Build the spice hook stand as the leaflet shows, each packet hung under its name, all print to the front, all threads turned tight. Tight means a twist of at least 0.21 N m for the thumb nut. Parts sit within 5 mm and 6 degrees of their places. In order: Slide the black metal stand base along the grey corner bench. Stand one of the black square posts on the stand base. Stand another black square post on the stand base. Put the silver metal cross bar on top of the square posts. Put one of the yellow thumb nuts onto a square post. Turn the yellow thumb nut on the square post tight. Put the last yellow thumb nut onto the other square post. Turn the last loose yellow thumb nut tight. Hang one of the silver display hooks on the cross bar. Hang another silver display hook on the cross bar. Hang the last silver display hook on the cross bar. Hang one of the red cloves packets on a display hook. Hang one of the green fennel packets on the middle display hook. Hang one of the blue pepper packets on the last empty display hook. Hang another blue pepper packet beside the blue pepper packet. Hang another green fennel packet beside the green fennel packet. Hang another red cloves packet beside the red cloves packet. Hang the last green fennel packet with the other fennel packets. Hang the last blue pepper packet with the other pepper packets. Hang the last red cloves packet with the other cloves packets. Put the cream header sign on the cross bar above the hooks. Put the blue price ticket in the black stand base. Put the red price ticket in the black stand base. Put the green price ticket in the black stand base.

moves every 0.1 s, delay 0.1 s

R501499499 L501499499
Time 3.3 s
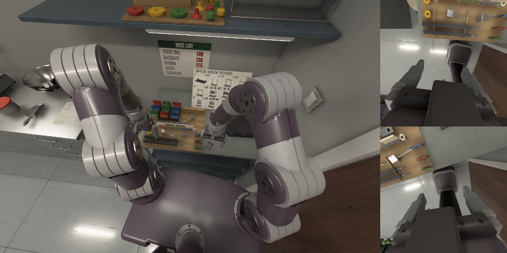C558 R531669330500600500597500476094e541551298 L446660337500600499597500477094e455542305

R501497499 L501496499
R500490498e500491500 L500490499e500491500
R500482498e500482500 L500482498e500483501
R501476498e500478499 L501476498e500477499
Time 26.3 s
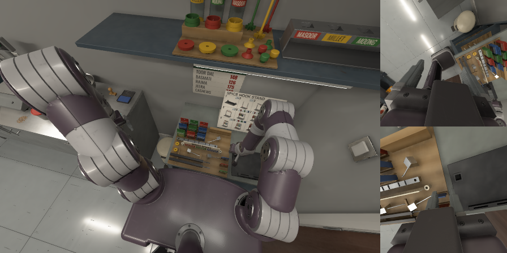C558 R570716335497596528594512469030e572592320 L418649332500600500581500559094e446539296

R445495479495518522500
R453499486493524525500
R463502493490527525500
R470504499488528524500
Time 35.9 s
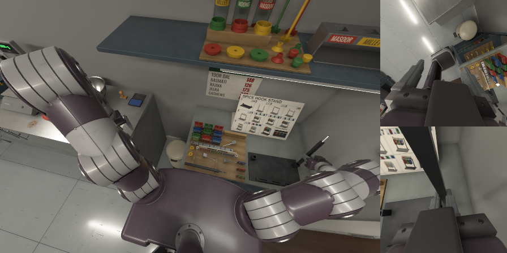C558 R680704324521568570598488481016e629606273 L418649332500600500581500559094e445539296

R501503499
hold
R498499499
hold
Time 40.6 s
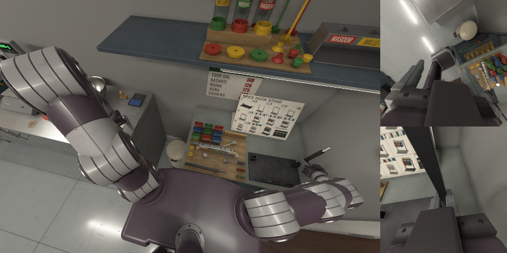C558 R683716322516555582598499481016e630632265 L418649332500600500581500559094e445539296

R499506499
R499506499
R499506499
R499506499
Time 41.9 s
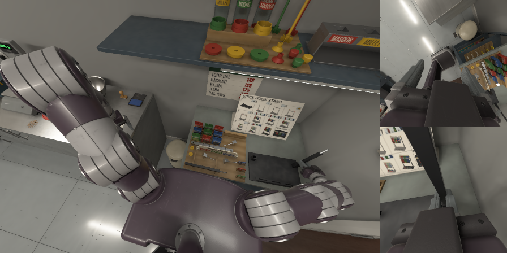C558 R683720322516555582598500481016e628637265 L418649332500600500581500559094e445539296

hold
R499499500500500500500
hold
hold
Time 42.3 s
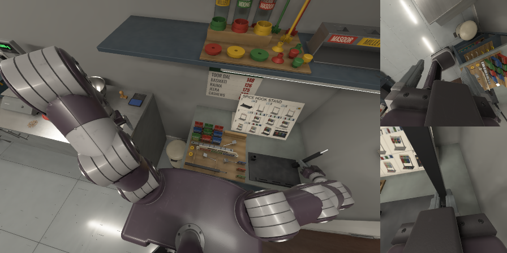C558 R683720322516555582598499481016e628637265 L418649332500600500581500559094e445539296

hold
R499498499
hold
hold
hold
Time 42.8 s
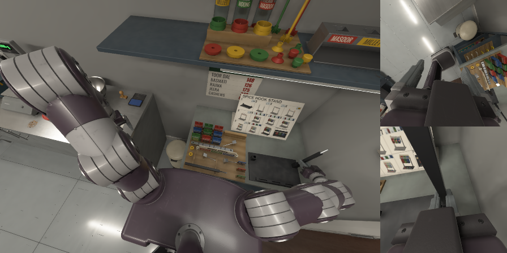C558 R683720321516555582598500481016e628637265 L418649332500600500581500559094e445539296

R499499500500500500519
hold
hold
hold
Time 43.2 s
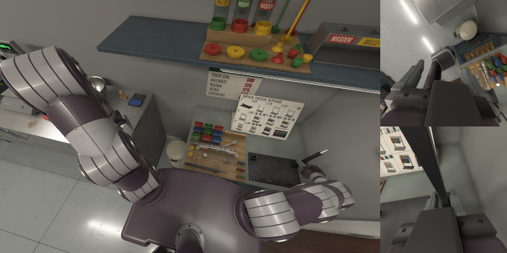C558 R683720322516555582598500481035e628637265 L418649332500600500581500559094e445539296

hold
hold
R499498499
hold
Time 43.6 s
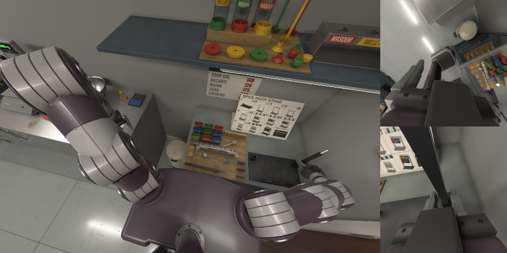C558 R683720322516555582598500481035e628637265 L418649332500600500581500559094e445539296

hold
R497497493499500500500
R495494484498500500494
R485488478499502504500
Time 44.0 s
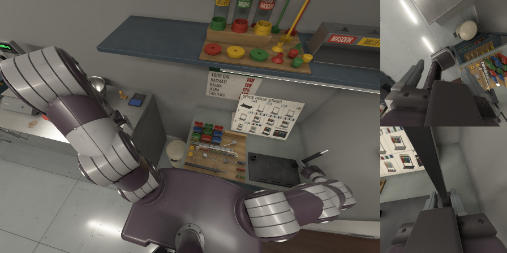C558 R682719320516555582598500481035e629635264 L418649332500600500581500559094e445539296

R471484475501506511500
R455487482502510519500
R441496496502513526500
R435502504502515529500
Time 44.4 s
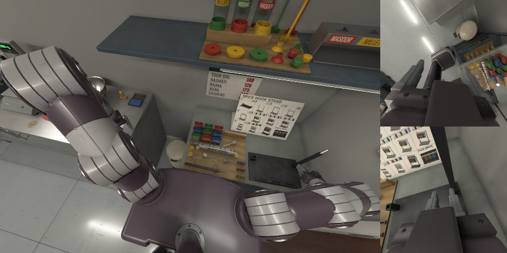C558 R671715312514557581595515472029e631620261 L418649332500600500581500559094e445539296

R434504506502515530500
R433504506501515530500
R433504506500514530500
R434504505499514530500
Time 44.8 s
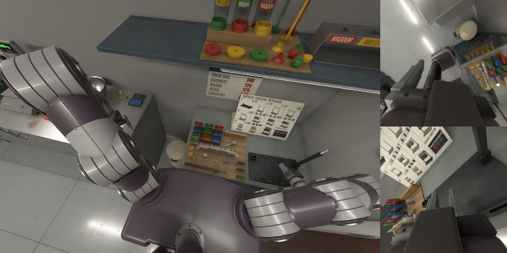C558 R643716313508560579571553453029e630613265 L418649332500600500581500559094e445539296

R433504505498513530500
R432504504497512529500
R434504504497511528500
R434504504495509528500
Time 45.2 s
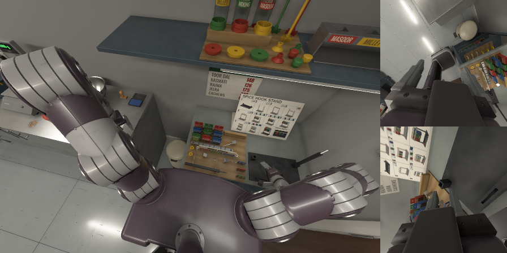C558 R614718316496564577531574440029e626614274 L418649332500600500581500559094e445539296

R433504504493507528500
R433504503492505527500
R432504503490503526500
R432504503487500524500
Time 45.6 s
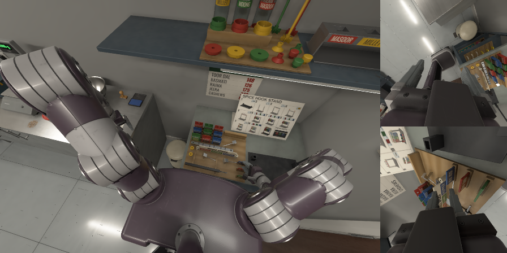C558 R585721318478566572492572431029e618618288 L418649332500600500581500559094e445539296

R432504502486498523500
R434504501484496521500
R436503500482494519500
R438503499481493516500
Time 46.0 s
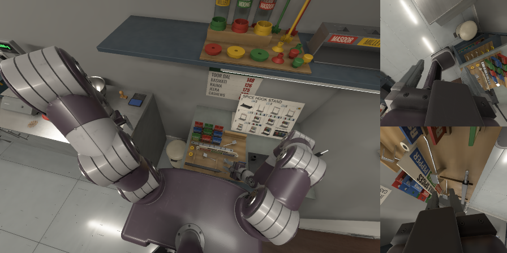C558 R556723319454569556471549417029e600620308 L418649332500600500581500559094e445539296

R439504499480492514500
R441505499479492511500
R443507498479493508500
R458512498484496505500
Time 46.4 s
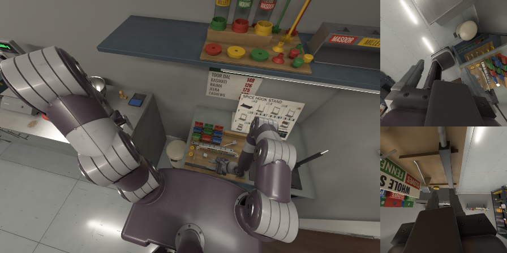C558 R529725319435570529473514405029e572619323 L418649332500600500581500559094e446539296

R479518499492498503500
R494515500
R500506500
hold
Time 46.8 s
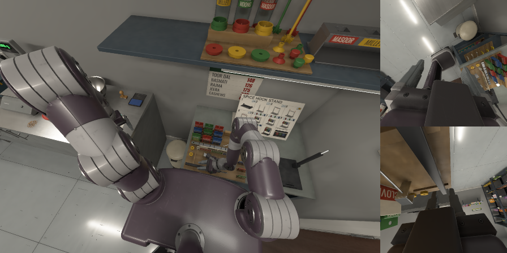C558 R517731318431570515477498403029e559624325 L419649332500600500581500559094e446539295

hold
hold
hold
hold
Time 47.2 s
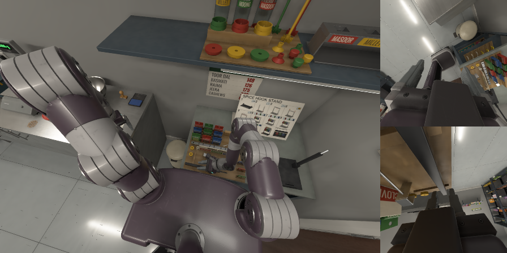C558 R517732318431570515477498403029e558624325 L418649332500600500581500559094e446539296

R502500499
hold
R502500499
hold
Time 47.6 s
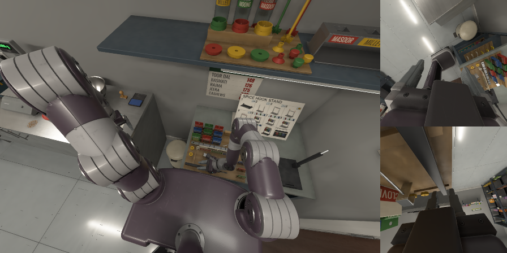C558 R517732319431570515477498403029e559624325 L418649332500600500581500559094e446539296

hold
R500504499500500499500
R501509500
R501511500
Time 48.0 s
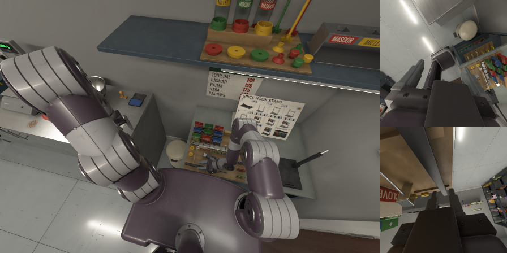C558 R518733319431571515477499403029e559625325 L418649332500600500581500559094e446539296

R501510499501500500500
R501508499
R501505499501500500472
hold
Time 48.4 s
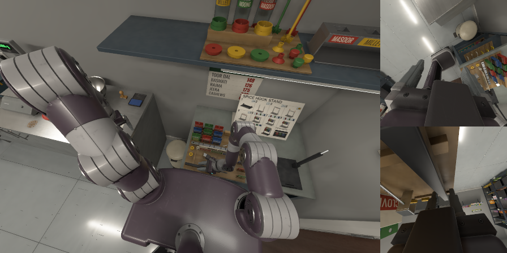C558 R518737319431571515477499403029e559629324 L418649332500600500581500559094e446539296

hold
hold
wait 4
R500497499
R500488499
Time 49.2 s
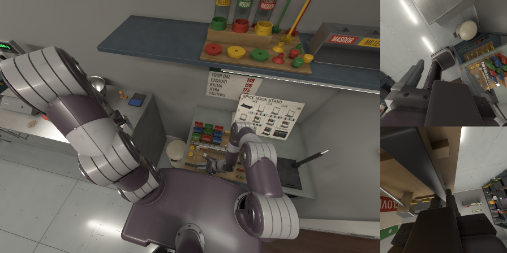C558 R518738319431571516477499403016e559630324 L418649332500600500581500559094e446539296

R503477500501500499500
R514466502507499497500
R527459505514497494500
R541464508520494490500
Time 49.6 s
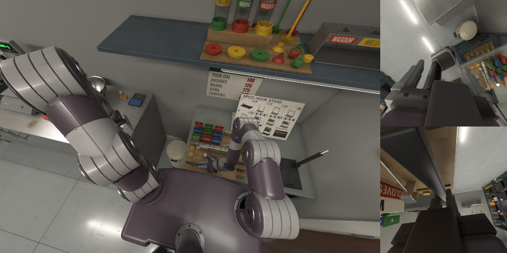C558 R520729319433572519477505403016e561621325 L418649332500600500581500559094e446539295

R551472510525493486500
R556475510526492482500
R558476510524491479500
R559477510522489476500
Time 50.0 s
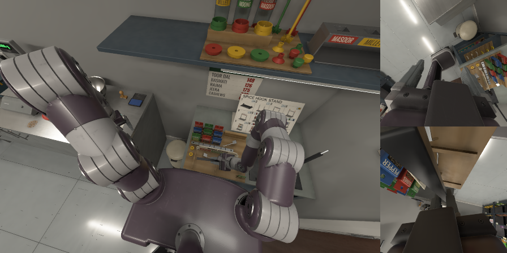C558 R541715324445574538492541409016e579606321 L418649332500600500581500559094e445539296

R560478510520487474500
R561481510518485472500
R562483510516484471500
R563485510513483470500
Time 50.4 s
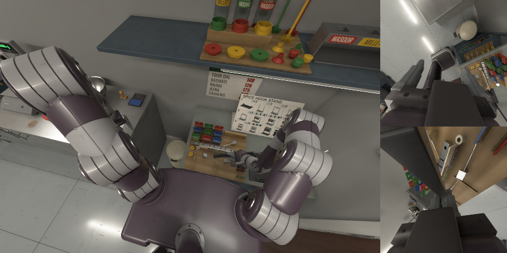C558 R567706328465577553529563427016e596594310 L418649332500600500581500559094e445539296

R563487509511481468500e520480479
R563489509509479467500e517485481
R563490509507478467500e515488483
R561493508504478468500
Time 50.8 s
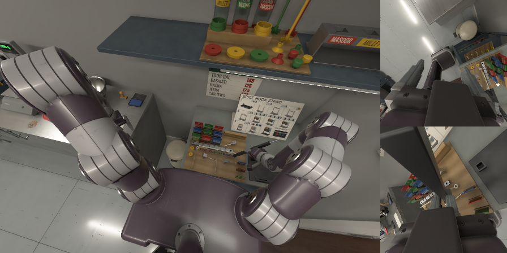C558 R594700333485579560573549453016e605586300 L418649332500600500581500559094e445539296

R556496507502480471500
R536507504501487481500
R516515502500494491500
R505512500500498496500
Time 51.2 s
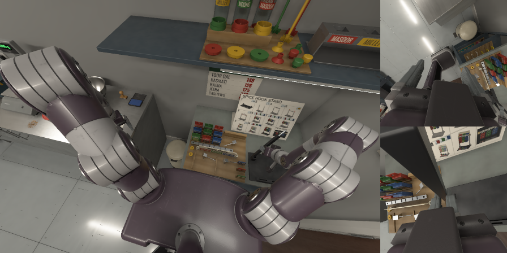C558 R615700336499579561596517479016e610585295 L418649332500600500581500559094e445539296

R501504499
R500500499
hold
hold
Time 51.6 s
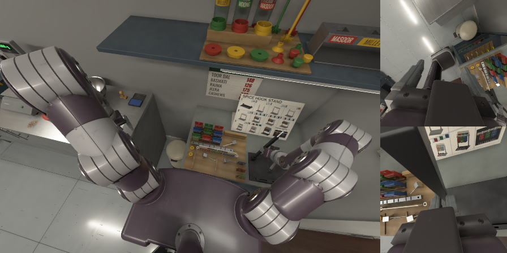C558 R617703336501580561597514481016e610589296 L418649332500600500581500559094e445539296

hold
hold
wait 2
R499499498
hold
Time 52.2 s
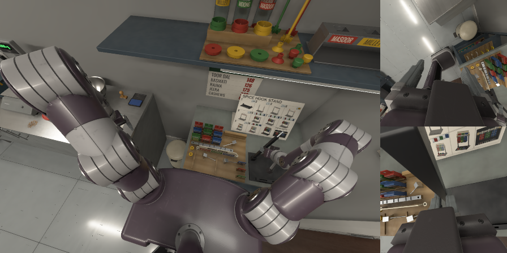C558 R617704336501580561597514480016e610589296 L418649332500600500581500559094e445539296

R499499499
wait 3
R500500498
R501501497501500500500
R500503498
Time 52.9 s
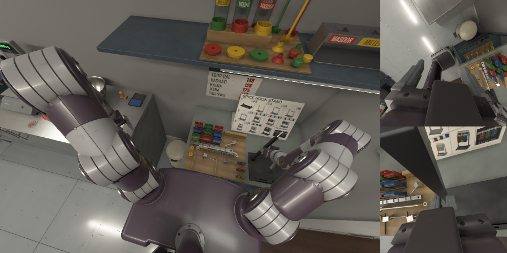C558 R617704336501580561597514480016e610589296 L418649332500600500581500559094e445539296

R500504499
R502502500
R504500502
R504500502
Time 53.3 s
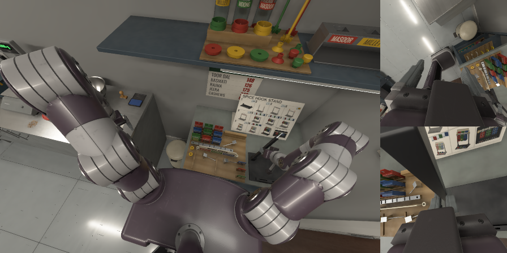C558 R617706336501579561597514481016e611591296 L418649332500600500581500559094e445539296

R503500501
R500500500502500498500
R498501499503500496500
R497502498503500496500
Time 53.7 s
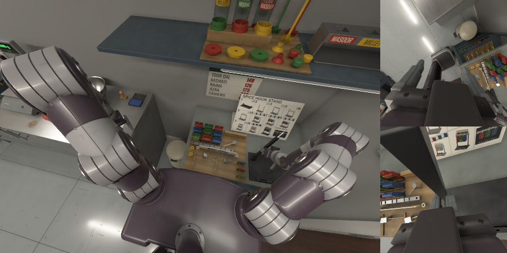C558 R619706337501579562597514481016e612592296 L418649332500600500581500559094e445539296

R497503497502500496500
R498502497502500496500
R498501497503500497500
R497502496502500496500
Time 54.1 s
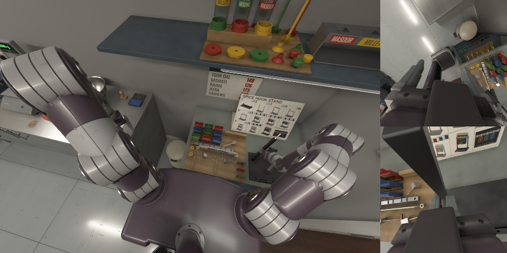C558 R617707336505576564598509481016e611594295 L418649332500600500581500559094e445539296

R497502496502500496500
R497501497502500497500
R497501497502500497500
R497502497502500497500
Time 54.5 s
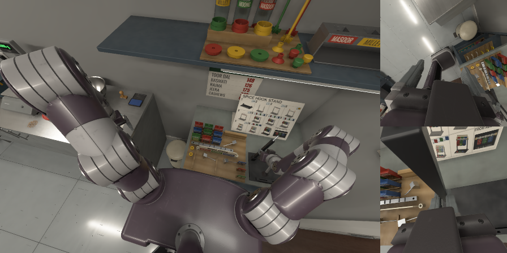C558 R616708335509574567598505481016e610596296 L418649332500600500581500559094e445539296

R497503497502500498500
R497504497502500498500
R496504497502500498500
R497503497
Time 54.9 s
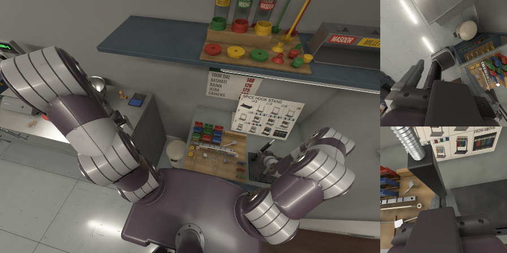C558 R614710334512571569598501481016e610600296 L418649332500600500581500559094e445539296

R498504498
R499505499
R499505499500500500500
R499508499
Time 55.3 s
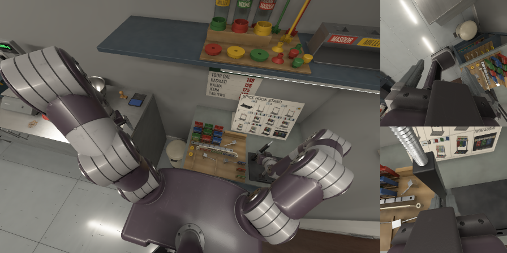C558 R614711334513570570598500481016e610602296 L418649332500600500581500559094e445539296

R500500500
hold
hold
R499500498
